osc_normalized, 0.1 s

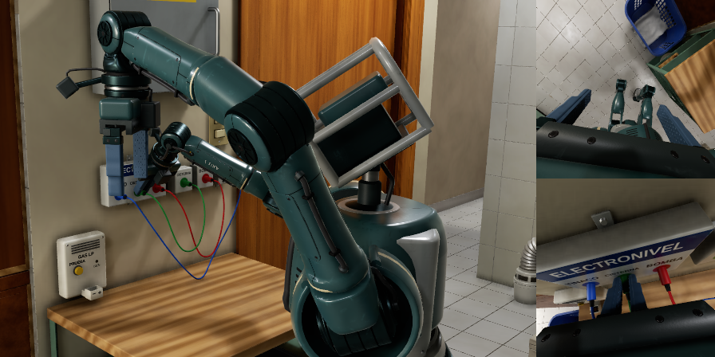R 588 -595 269, 54 -41 -73, -62 -79 -1, 13. L 387 154 468, 0 0 -100, 0 -100 0, 110. Base. Camera 85 1125 690, 10 -97 -21, -99 -10 2

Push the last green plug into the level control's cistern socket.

[0.001, -0.002, 0.002, 0.000, 0.000, 0.000, 0.59, 0.000, 0.000, 0.000, 0.000, 0.000, 0.000, -1.00, 0.000, 0.000, 0.000]
